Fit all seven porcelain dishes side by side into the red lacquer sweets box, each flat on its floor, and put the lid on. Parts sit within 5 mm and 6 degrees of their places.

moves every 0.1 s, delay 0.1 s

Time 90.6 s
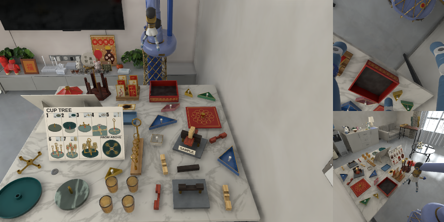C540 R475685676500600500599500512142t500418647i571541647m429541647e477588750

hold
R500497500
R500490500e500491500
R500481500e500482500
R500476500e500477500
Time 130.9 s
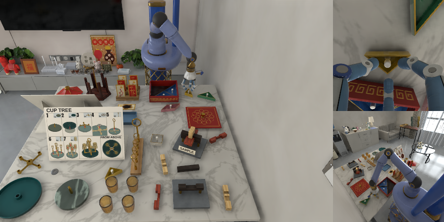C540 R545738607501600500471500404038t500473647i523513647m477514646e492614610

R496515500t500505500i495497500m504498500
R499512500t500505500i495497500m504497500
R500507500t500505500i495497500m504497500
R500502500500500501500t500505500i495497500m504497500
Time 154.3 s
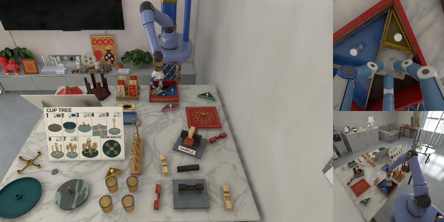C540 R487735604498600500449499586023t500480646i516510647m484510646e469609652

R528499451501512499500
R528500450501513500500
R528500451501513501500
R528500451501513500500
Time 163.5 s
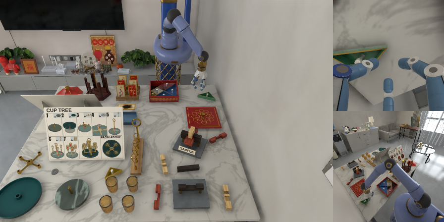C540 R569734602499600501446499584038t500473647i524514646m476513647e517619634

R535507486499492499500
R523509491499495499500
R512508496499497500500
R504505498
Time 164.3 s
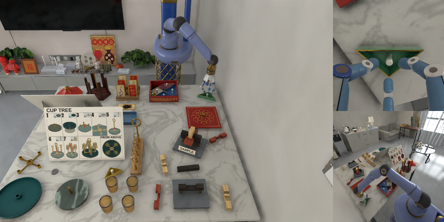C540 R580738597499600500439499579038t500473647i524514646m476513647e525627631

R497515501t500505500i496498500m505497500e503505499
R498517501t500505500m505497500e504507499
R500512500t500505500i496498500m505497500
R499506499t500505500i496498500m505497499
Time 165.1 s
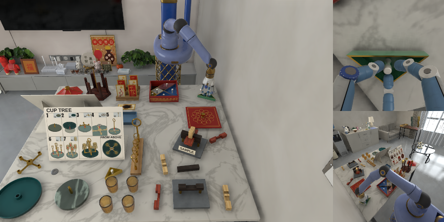C540 R579745598500600500439500579018t500484647i516510646m486508647e526630631

Rt500499500i496498500m505498500
Ri496498500m504498500
Ri496498500m505497500
Rt500503499i498499499m503498498
Rt500508497i493496496m507496495
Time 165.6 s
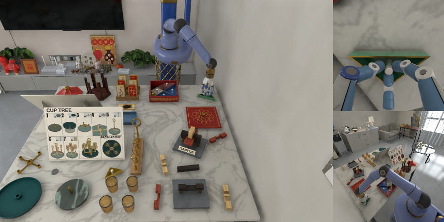C540 R579745598500600500439500579012t500484647i513507647m490505648e526630631

Rt500511495i489494493m512494492
Ri488493493
R500498500
R500492500m511494493
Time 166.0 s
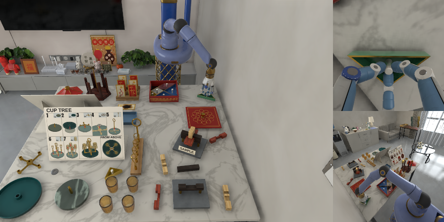C540 R579745598500600500439500579009t500487646i512507646m491505646e526630631

R499483500t500507497i491495495m509495495
R497471501t500505498i492496496m508496496
R493462502500498500500t500506497i492495495
R482467506500493500500t500507497i491494495m510495495
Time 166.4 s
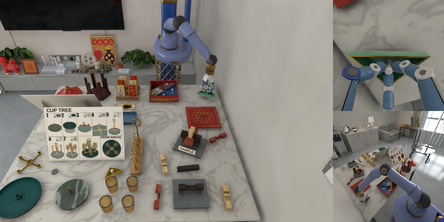C540 R579736598500600500439500579009t500486646i512507646m491505646e524626632

R468476509500489500500t500508496i489494494m511494494
R455488512500485500500t500509496i489494493m511494493
R448496514500482501500
R446500515501480501500
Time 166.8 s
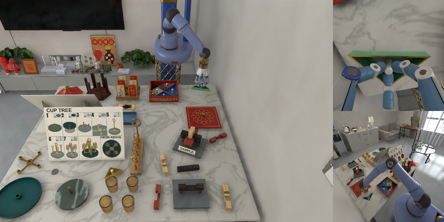C540 R564728602501600499426501567008t500487646i512507646m491505646e513615636

R446500515501480501500
R445500515501481501500
R444500515501481501500
R445500515500480500500
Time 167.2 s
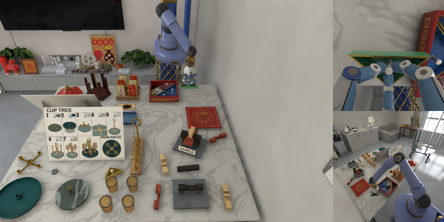C540 R541728608500600499410500544008t500487646i512507646m491505646e496609641

R445500515500480500500
R445500515501481501500
R446500515501481501500
R445500515500481501500
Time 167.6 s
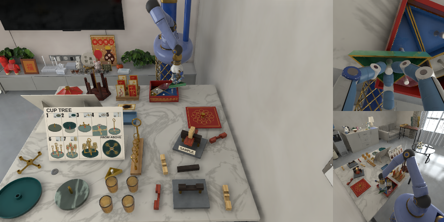C540 R519728615501600500401501516008t500487646i512507646m491505646e480605650

R445500515500481501500
R445500515500481501500
R446501515501481501500
R453506513501483501500
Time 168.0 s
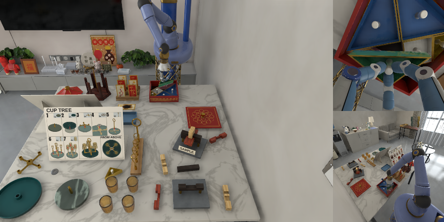C540 R493728622500600499401500485008t500487646i512507646m491505646e462604665

R464512510500487501500
R478514506500492501500i489494494m511495494
R490512503500496501500
R497508501
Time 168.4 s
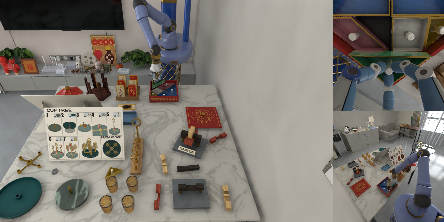C540 R483733625500600500404500472008t500487646i512507646m492505646e456606669

R499502500500500500500
hold
R500499500
R500500500
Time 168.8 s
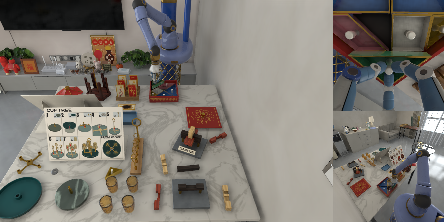C540 R482734625500600500404500472008t500487646i512507646m492505646e455608668

R497501501501500498500
R494501502503500496500
R494502503
R497504503
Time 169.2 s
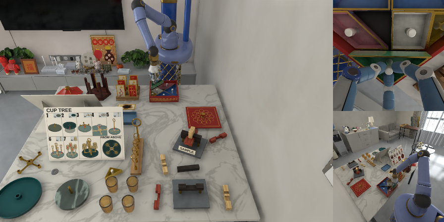C540 R480735626504600502404504472008t500487646i512507646m492505646e452610670

R499506502
R499508501
R499511500
R500513500
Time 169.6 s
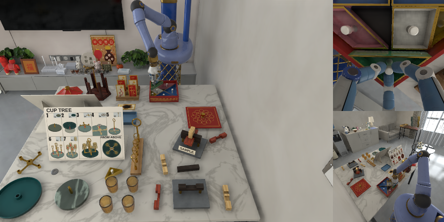C540 R480738626504600503404504472008t500487646i512507646m492505646e451611669

R500511500
R500508501
R500505501
R500504501
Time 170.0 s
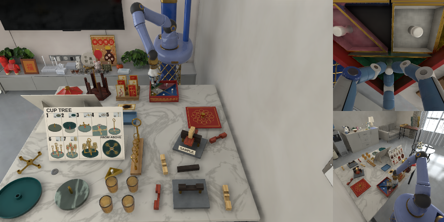C540 R480742627504600502404504472008t500487646i512508646m492505646e451614666

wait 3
Rt500507497i491496496m508496496
Rt500502499i497499499m503499499
R500499500t500499500i501500500m499500500
R500497500t500499500i501500500m499501500
R501492499t500498500i501501500m498501500
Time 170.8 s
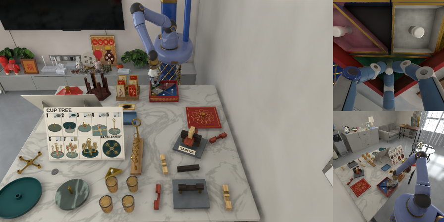C540 R480743627504600502404504472011t500486646i513508646m491506646e451615666

R502484499500499500500t500498500i502501500m498501500
R505471499499497500500t500494500i505503500m493504500
R507459499499494500500t500489500i510505500m488507500
R510452499500491500500t500490500i508504500m489506500
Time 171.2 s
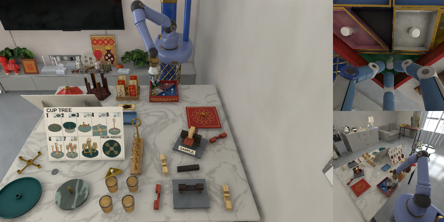C540 R481736626503600502405504470017t500483646i515509646m488507646e452610669

R512449499500489500500m492504500
R513448499500488501500
R514447499500488501500
R514448499500488500500
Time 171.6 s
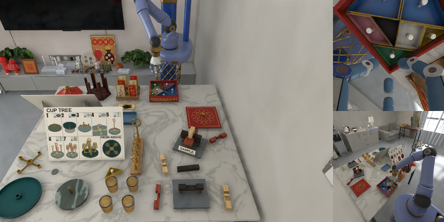C540 R485715626502600501410502456037t500473646i523513646m477513646e457598680

R513447499500487500500
R513447499500487500500
R513448499500488500500
R513451499500489500500
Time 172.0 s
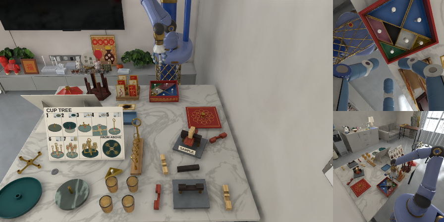C540 R492690625501600500421501439038t500473646i523513646m477513646e463589693

R512455499500489500500
R509466499500492500500
R505477499501495500500
R502489499
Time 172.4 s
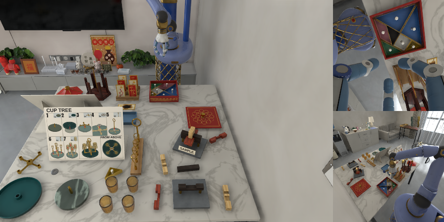C540 R496674625500600499430500429038t500473646i523513646m477514646e465587697

hold
R500499500500500500500
hold
R500500500
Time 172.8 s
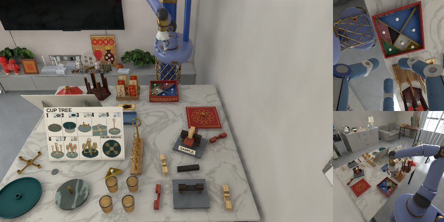C540 R496672625500600500431500428038t500473646i523513646m477514646e465587697

hold
B500498500
B499495500
B499492500
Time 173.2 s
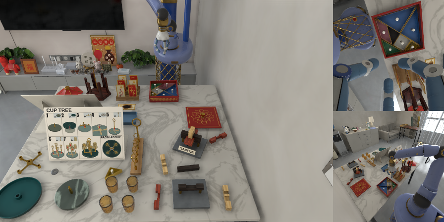C540 R496672625500600500431500428038t500473646i523513646m477514646e464587697

B499488500
B500484500
B500481500
B499477500
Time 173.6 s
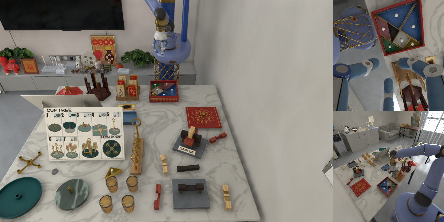C540 R490672625500600500431500428038t500473646i523513646m477514646e457587697

B499474500
B499471500
B499468500
B498464500
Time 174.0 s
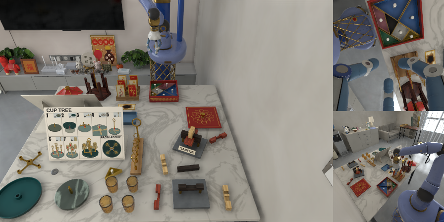C540 R479672625500600500431500428038t500473646i523513646m477514646e446587697

B498461500
B498458500
B499456500
B498454500
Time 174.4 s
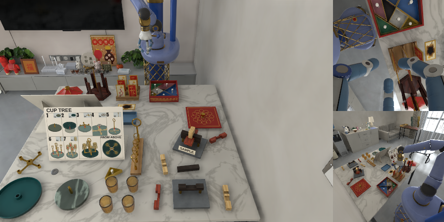C540 R462672626500600500431500428038t500473646i523513646m477514646e428587697

B498452500
B498449500
B498448500
B498445500
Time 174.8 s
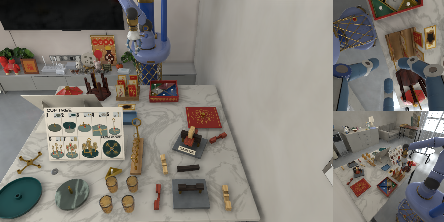C540 R444672626500600500431500428038t500473646i523513646m477514646e413587698

B498445500
B498442500
B497442500
B497441500
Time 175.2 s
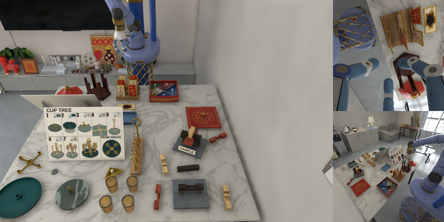C540 R418672626500600500431500428038t500473646i523513646m477514646e383587698

B498441500
B498440500
B498440500
B498440500
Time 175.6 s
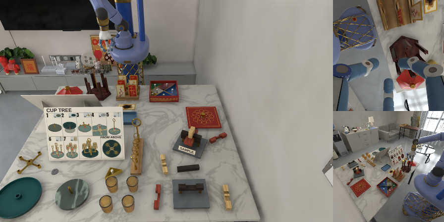C540 R392672627500600500431500428038t500473646i523513646m477514646e358587699

B498440500
B497440501
B497441500
B498441500
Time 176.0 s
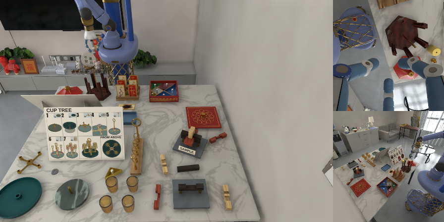C540 R367672627500600500431500428038t500473646i523513646m477514646e333587699

B498443500
B498444500
B498446500
B498447500
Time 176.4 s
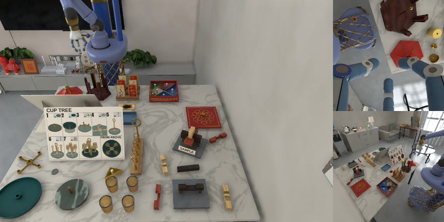C540 R346672628500600500431500428038t500473646i523513646m477514646e315587699

B498450500
B498452500
B498453500
B498456500
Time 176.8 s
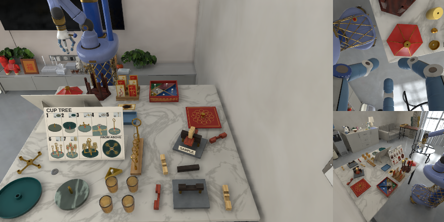C540 R325672628500600500431500428038t500473646i523513646m477514646e293587700

B498458500
B498462500
B499465500
B499468500
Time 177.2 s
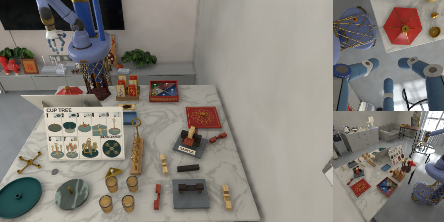C540 R305672628500600500431500428038t500473646i523513646m477514646e272587700

B499470500
B499473500
B499478500
B499481500
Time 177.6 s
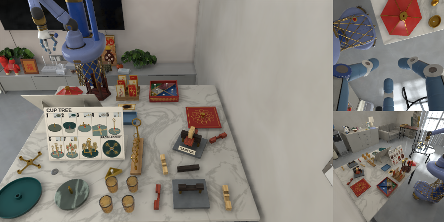C540 R294672629500600500431500428038t500473646i523513646m477514646e263587700

B499484500
B500487500
B500492500
B500495500
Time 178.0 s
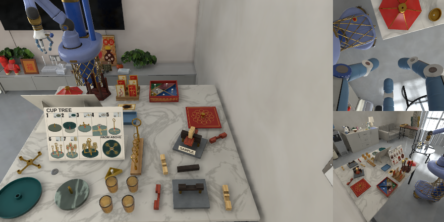C540 R287672629500600500431500428038t500473646i523513646m477514646e256587700

hold
hold
hold
hold
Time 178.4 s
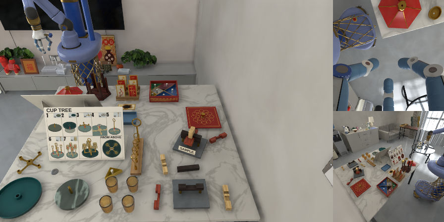C540 R286672629500600500431500428038t500473646i523513646m477514646e255587701

hold
hold
B500498502
B500495507
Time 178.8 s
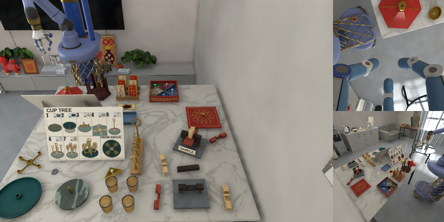C540 R286672629500600500431500428038t500473646i523513646m477514646e255587700

B500490514
B500486520
B501481526
B501477532
